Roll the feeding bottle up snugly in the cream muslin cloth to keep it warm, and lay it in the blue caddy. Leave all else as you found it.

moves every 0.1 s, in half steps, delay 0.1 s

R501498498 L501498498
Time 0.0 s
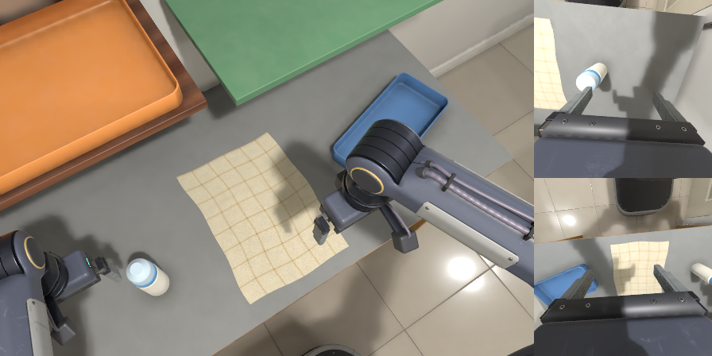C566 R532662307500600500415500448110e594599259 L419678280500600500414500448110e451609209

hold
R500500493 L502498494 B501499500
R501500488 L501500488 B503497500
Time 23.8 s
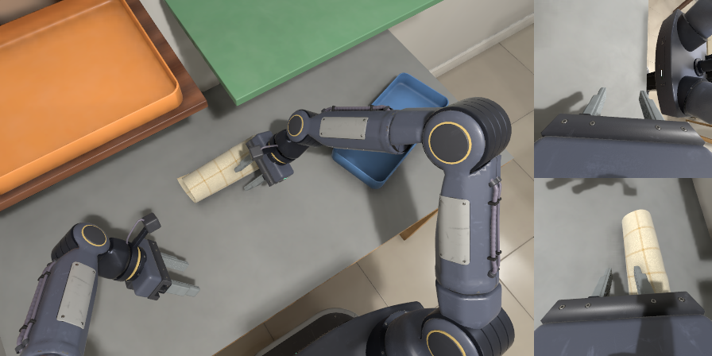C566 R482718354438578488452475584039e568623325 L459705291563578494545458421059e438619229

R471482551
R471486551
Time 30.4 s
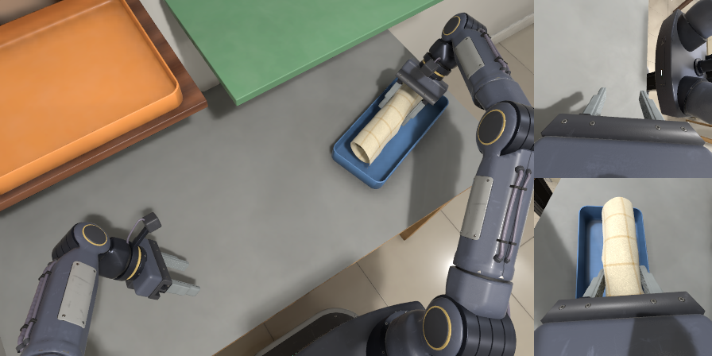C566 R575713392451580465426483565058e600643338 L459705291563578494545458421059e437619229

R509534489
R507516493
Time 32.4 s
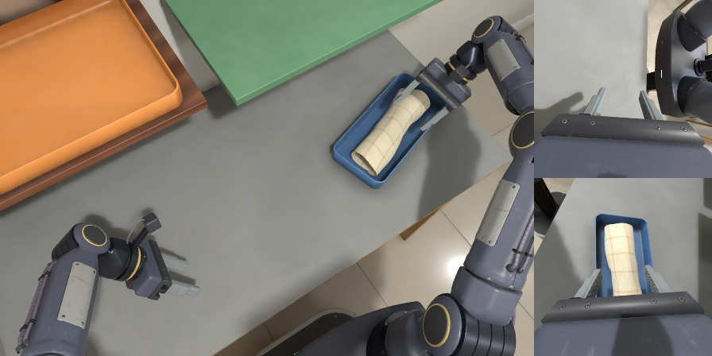C566 R583703386442577473428468562078e609632328 L459705291563578494545458421059e438619229

hold
R498500499
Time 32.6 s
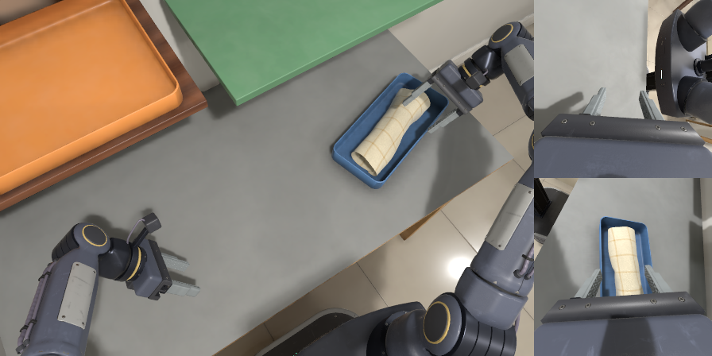C566 R586701384439575476430462561078e612630325 L459705291563578494545458421059e437619229

hold
hold
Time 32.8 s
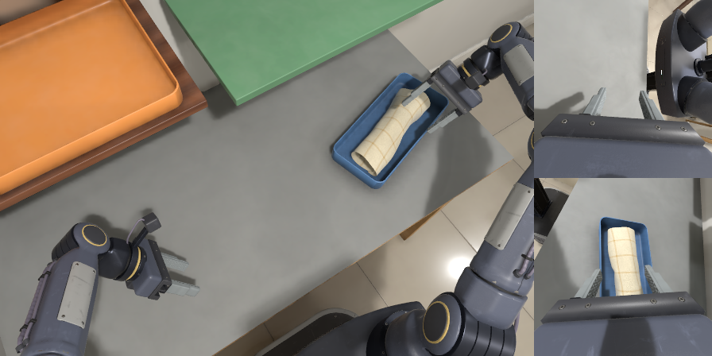C566 R585701384439575475430463561078e611630325 L459705291563578494545458421059e437619229

hold
hold
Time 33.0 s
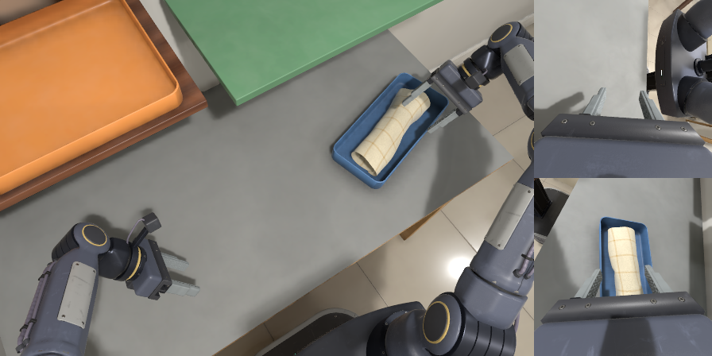C566 R585701384439575475430463561078e611630325 L459705291563578494545458421059e437619229

hold
hold
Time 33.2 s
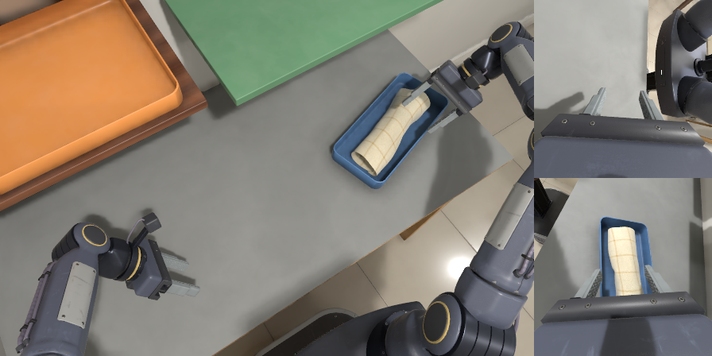C566 R585701384439575475430463561078e611630325 L459705291563578494545458421059e437619229

hold
hold
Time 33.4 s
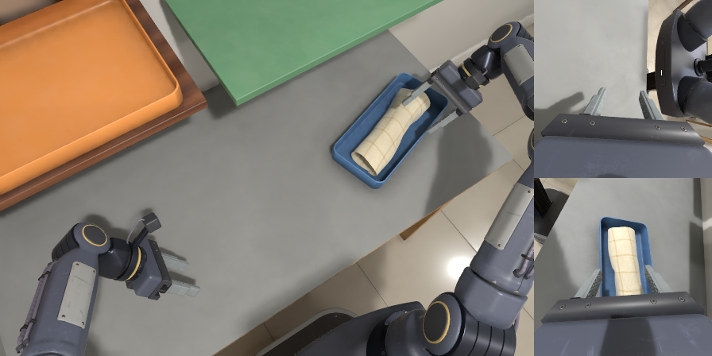C566 R585701384439575475430463561078e611630325 L459705291563578494545458421059e437619229

hold
hold
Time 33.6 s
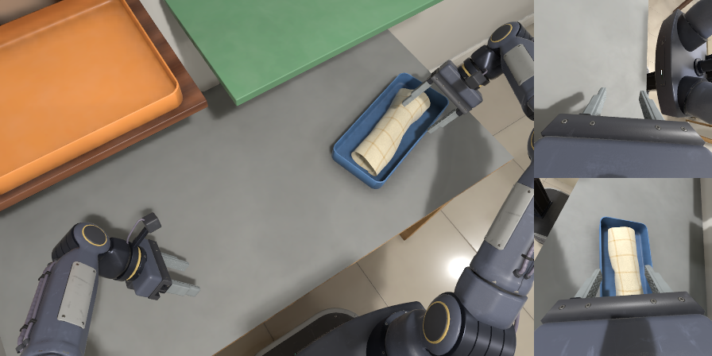C566 R585701384439575475430463561078e611630325 L459705291563578494545458421059e437619229

done
